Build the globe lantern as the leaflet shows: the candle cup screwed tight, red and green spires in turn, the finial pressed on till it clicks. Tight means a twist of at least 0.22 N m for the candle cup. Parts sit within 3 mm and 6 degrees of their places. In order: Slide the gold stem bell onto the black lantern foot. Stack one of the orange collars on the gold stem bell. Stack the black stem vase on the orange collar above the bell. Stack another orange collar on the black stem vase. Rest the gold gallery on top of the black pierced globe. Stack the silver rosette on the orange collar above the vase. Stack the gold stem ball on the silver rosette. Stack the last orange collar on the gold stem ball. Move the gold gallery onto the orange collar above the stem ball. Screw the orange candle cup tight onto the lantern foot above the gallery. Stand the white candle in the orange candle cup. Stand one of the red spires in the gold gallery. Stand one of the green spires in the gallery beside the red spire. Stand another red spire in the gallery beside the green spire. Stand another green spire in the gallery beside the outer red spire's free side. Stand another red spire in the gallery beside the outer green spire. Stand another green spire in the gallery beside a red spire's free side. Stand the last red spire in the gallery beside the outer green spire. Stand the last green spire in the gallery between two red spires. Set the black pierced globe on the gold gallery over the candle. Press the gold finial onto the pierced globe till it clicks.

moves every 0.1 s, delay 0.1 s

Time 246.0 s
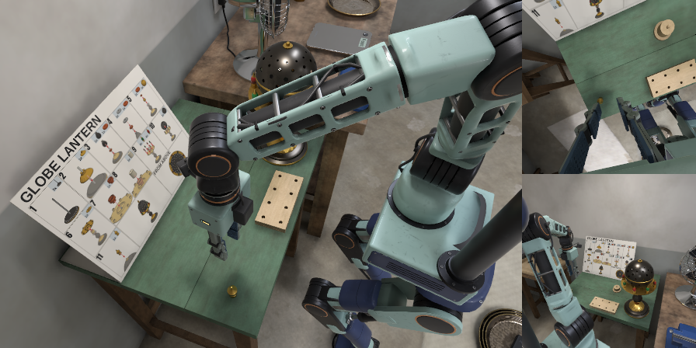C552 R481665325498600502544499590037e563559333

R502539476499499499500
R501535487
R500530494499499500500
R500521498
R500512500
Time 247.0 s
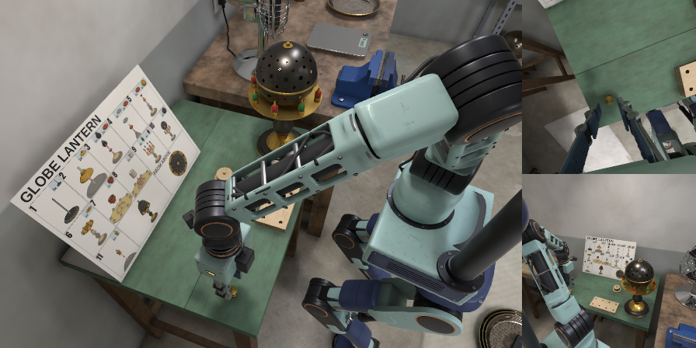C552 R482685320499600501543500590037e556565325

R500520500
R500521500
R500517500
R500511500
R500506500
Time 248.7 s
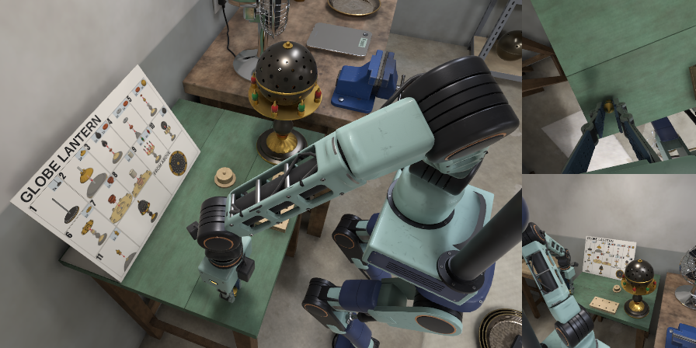C552 R481693320499600501543500590020e553570318

Re508514475
R500501500500500500500e508516474
Re508519472
Re508521472
Re508524472
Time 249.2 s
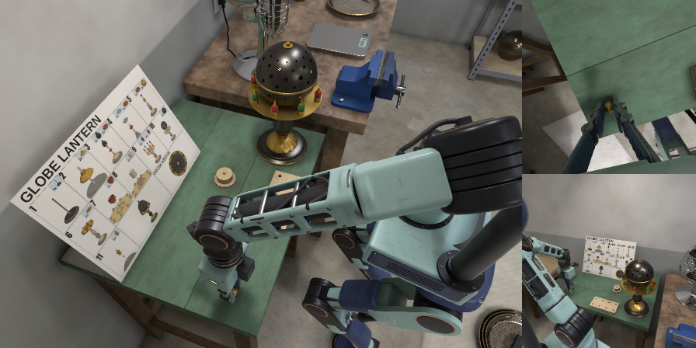C552 R482693320499600500543500590020e557579304

R500496501e508515482
R501486502
R503475512
R507468524
R510464534
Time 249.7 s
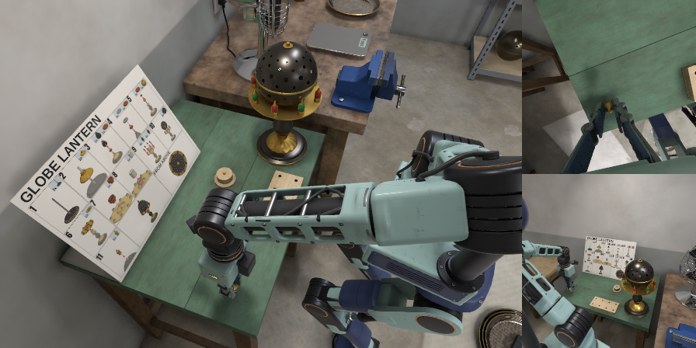C552 R483685323499600501543500590020e562577304

R510462538e511477520
R510464538e511480519
R511463539e511480521
R511462540e511482522
R511462540e509488514
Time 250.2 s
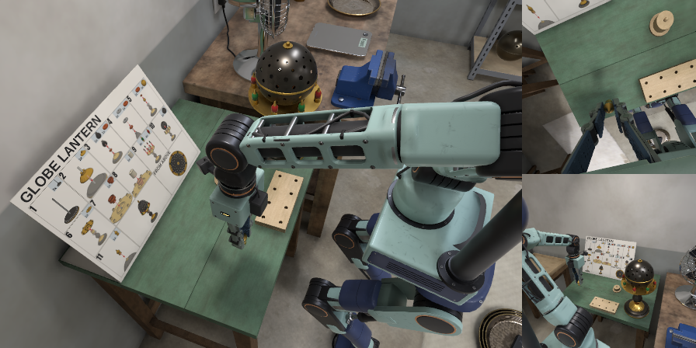C552 R489665344499600500543500590020e569565316

R511464539e503500499
R510463539e499504495
R510463540e495502498
R511464541e494498505
R511466541e492497509
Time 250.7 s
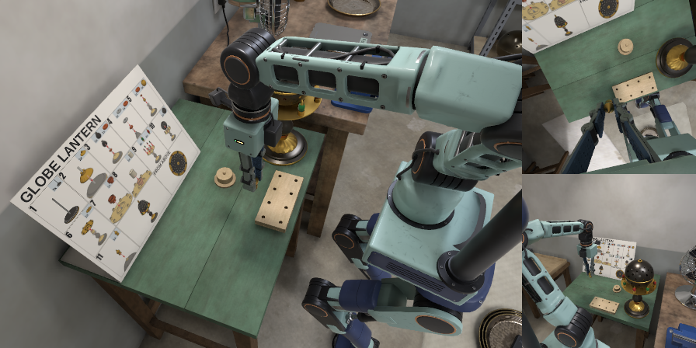C552 R496642368499600500543500590020e569564318

R511466543e492495514
R511467544e494491521
R512469544e498487527
R512470544e502485532
R512470545e502486534
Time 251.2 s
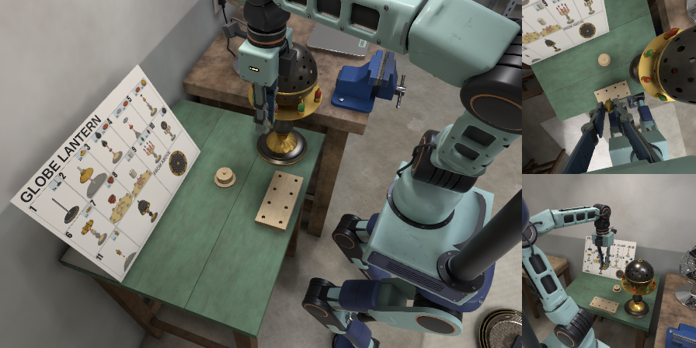C552 R503624392500600501543500590020e568558331

R512472546
R512473545
R513472546
R513473547
R512477543
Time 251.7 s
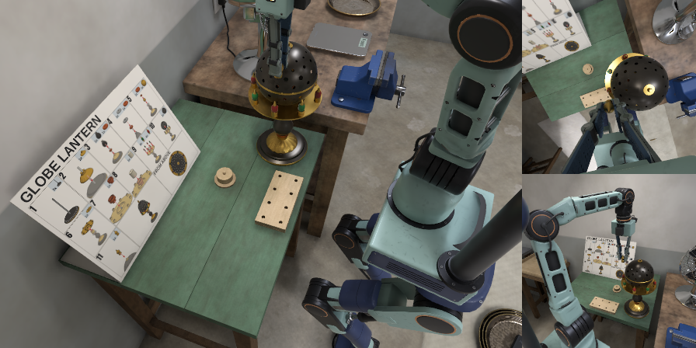C552 R510610415500600500543500590020e568553351

R510481538
R507489528
R504498517
R502502508501500501500
hold
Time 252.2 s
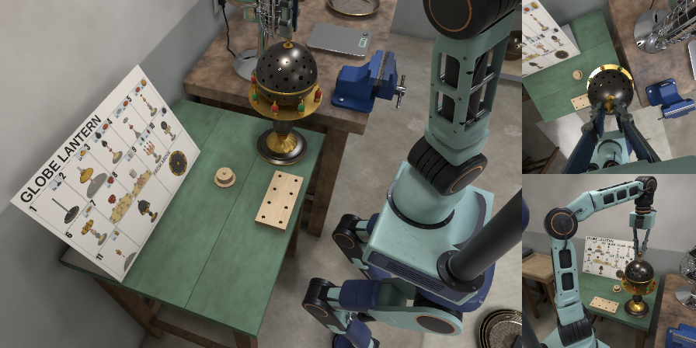C552 R514604430500600501543499590020e564553359

hold
hold
R500506500
R500510500500500499500
R500511500
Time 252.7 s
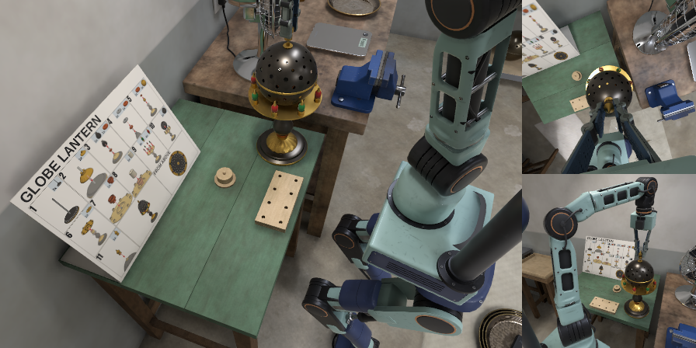C552 R515606430500600501543499590020e564553359

R500509500
R501505500
hold
R500503500
hold
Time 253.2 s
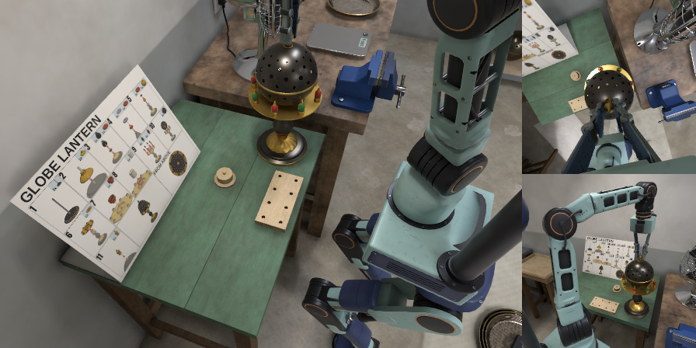C552 R515608430500600501543499590020e565553359

hold
R500501500
R500500500
R500499500
Re494502498
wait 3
R501499500500500500530
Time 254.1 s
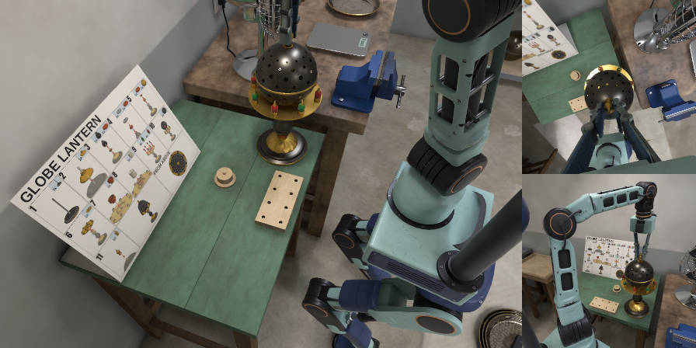C552 R515608430500600501543499590020e563554358

hold
hold
hold
hold
hold
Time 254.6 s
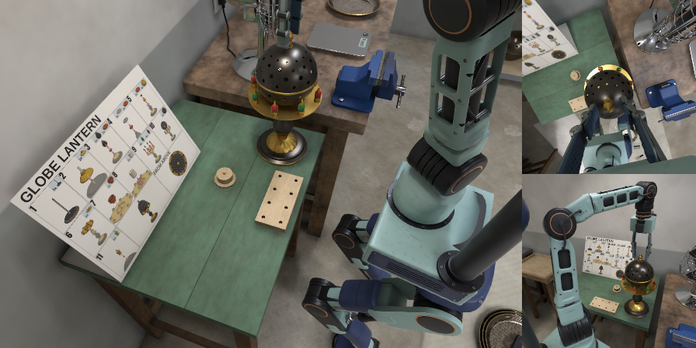C552 R515608430500600501543499590050e564553358

R500499500
R500491500
R501480499
R508468494
R515463488
R520473484e518495493
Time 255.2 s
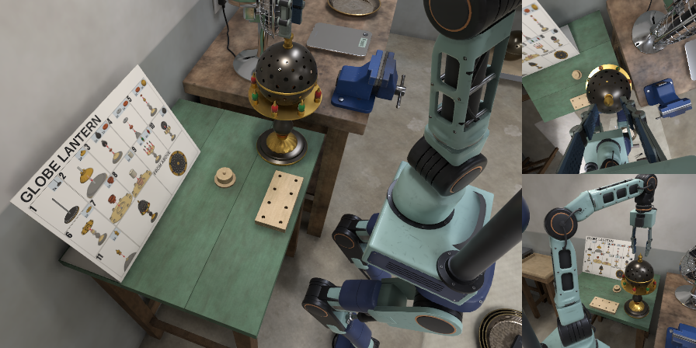C552 R518595428500600502543499590050e568552359

R521487482e511498481
R521493480e506501474
R524494479
R527494478
R523495479e493508472
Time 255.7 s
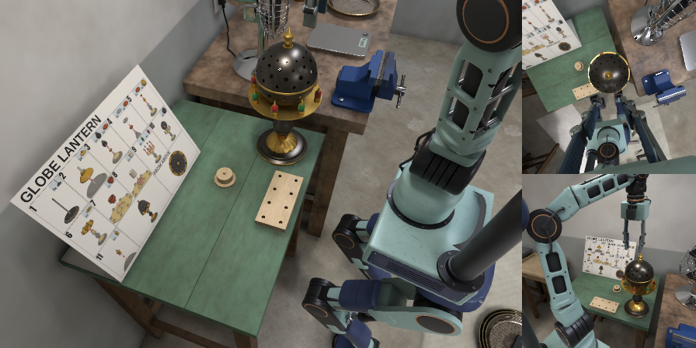C552 R531589417499600502543499590050e570553344

R516497485e494506481
R510499492e497503491
R504500497
hold
hold
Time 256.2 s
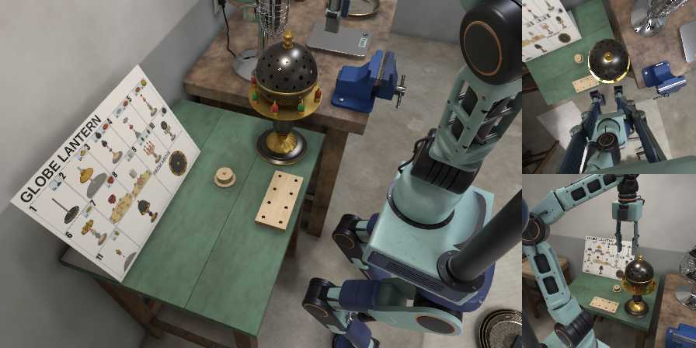C552 R536588412500600501543499590050e569555339

hold
hold
hold
hold
hold
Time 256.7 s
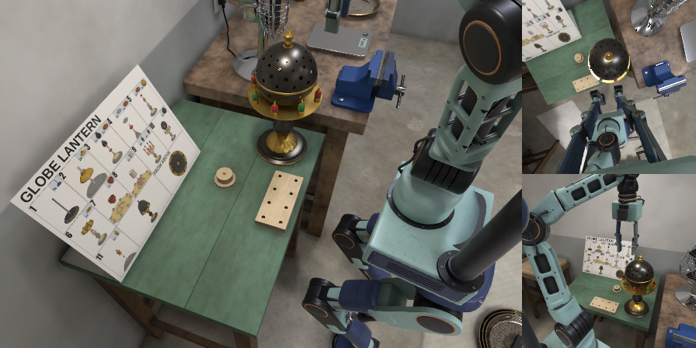C552 R536588412500600501543499590050e569555339

hold
hold
hold
hold
hold
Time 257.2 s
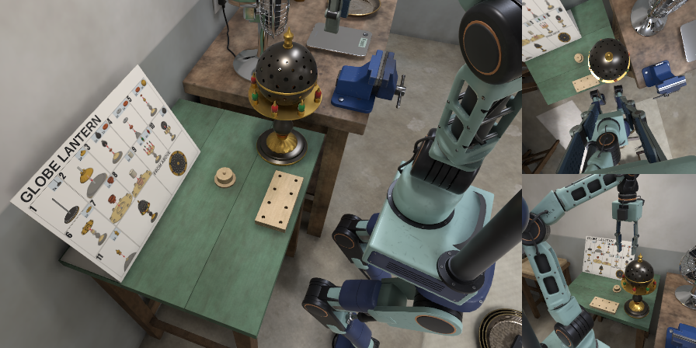C552 R536588412500600501543499590050e569555339

done
